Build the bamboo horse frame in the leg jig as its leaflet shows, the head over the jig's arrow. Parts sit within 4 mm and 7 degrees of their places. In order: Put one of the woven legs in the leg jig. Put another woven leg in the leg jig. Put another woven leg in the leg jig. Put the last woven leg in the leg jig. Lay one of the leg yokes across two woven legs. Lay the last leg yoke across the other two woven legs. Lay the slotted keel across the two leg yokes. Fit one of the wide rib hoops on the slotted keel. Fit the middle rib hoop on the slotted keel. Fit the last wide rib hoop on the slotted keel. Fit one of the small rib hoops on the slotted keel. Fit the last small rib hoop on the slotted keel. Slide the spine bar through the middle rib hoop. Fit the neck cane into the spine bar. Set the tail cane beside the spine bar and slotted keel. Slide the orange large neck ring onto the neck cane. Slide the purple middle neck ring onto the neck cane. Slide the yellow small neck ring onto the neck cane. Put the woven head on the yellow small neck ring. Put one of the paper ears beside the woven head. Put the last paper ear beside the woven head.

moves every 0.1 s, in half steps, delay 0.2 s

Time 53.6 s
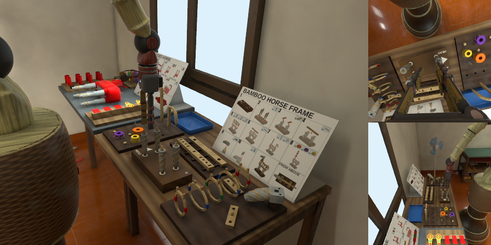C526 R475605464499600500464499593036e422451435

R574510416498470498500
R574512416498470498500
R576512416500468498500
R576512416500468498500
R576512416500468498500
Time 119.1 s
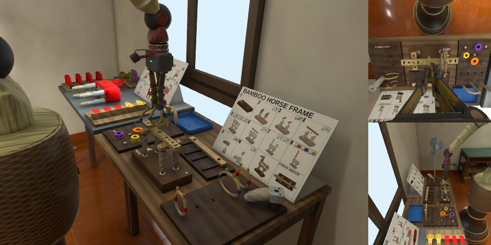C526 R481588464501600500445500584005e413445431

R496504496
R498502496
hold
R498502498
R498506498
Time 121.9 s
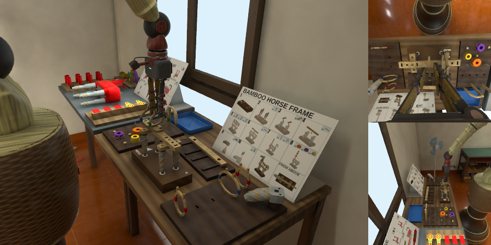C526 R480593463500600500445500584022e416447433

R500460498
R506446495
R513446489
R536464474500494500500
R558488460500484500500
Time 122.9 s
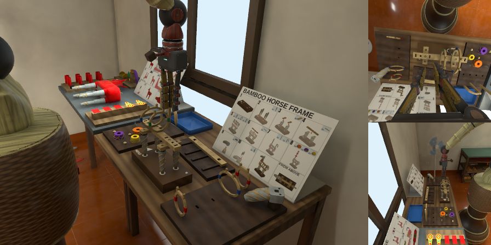C526 R494586454500600501430499571022e421447428

R543520469500460498500
R543522469498460498500
R545522469500460498500
R545524469500458498500
R543524469500460498500
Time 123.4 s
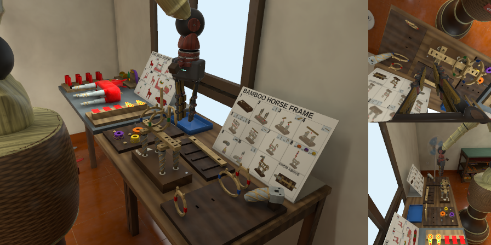C526 R506591446499600500409499542022e431453427

R543524469500460498500
R543524471500460498500
R543524471500460498500
R541526472500460498500
R541526470500460498500
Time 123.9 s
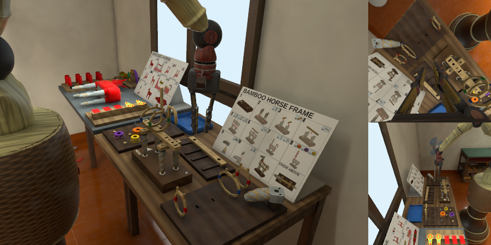C526 R518598439499600500400499508022e442460425

R539526472500460498500
R541526472500460498500
R539530474500460498500
R539534474500460498500
R539536472500462498500
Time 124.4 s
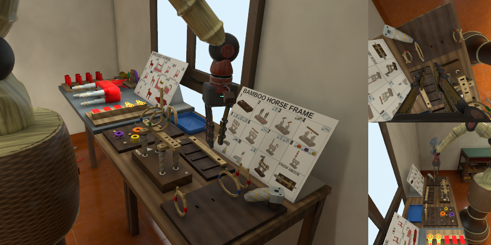C526 R529606431499600500404500473022e452468422

R537542474500470498500
R534548476500478498500
R522546484
R511532491500496498500
R502516498
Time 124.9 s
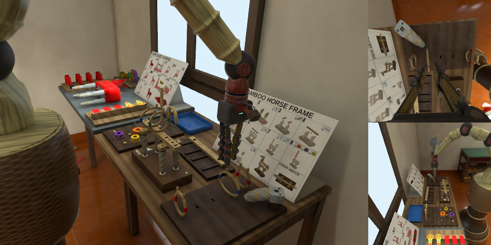C526 R539617425499600500415500448022e461479419

hold
hold
hold
hold
R496496502
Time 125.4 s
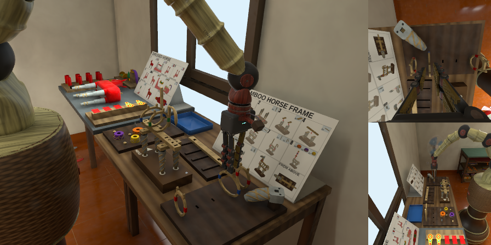C526 R540621424500600500415500447022e462480419

R496496504
hold
hold
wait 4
R496508500
R496522500
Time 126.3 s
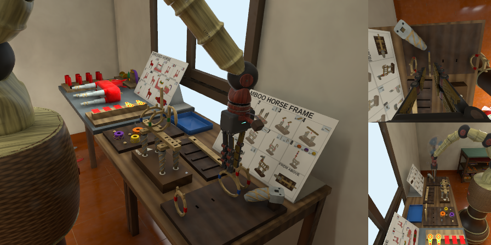C526 R540621424500600500415500447022e462480419

R496534500
R498534500
R498528500
R498516500
R498506500
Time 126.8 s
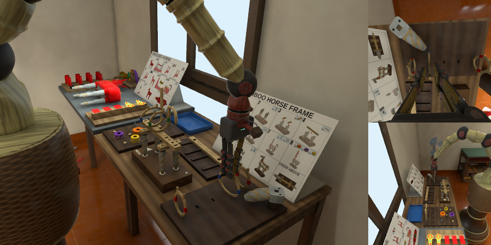C526 R540628424500600500415500447022e465485419

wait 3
R496496500500500500478
hold
hold
R498496500
hold
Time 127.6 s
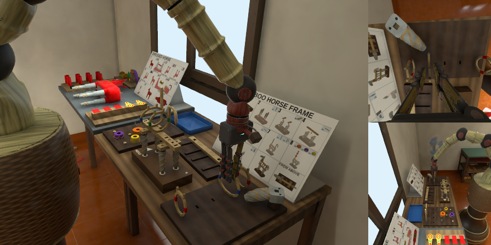C526 R540630424500600500415500447022e466486419

hold
hold
hold
hold
hold
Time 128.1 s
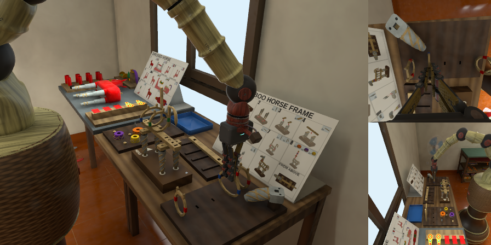C526 R540630424500600500415500447006e466486419

hold
hold
R498488500
R498476500
R496454502
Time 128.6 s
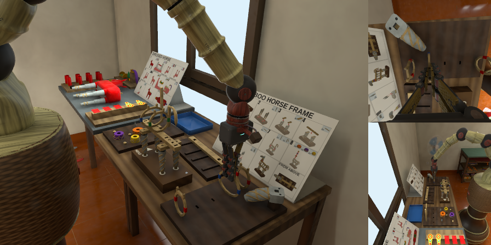C526 R540630424500600500415500447005e466486419

R492432503
R485412508500504500500
R471400515500510500500
R464408520498520502500
R462428520498532502500
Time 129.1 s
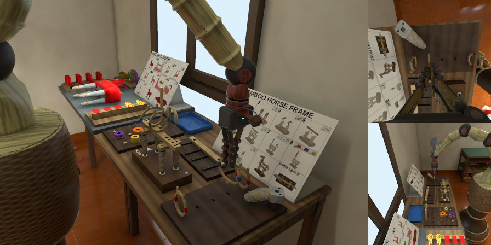C526 R537613426501600500413501450005e458474420

R464450518500540502500
R466460518500542502500
R462462518500542502500
R460464520500542500500
R458466522500542500500
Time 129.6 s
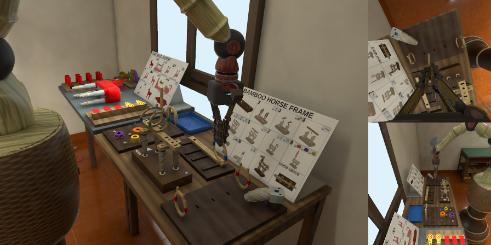C526 R528600430500600500402500480005e447463422

R456468523500540500500
R456472523500540502500
R456474523500542502500
R456476525500542502500
R454478525500540500500
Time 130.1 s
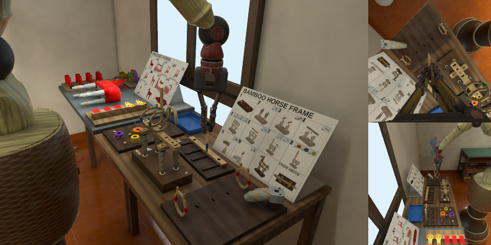C526 R518593436500600500401500516005e438456423

R454478523500540500500
R452480523500542500500
R452480523500542502500
R452482523500540502500
R454482523500540502500
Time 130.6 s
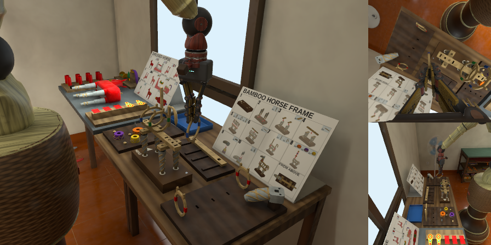C526 R507588442501600500414501551005e429451425

R454482523500542500500
R452482525500540500500
R448484526502538500500
R448490526502532502500
R449500527500524502500
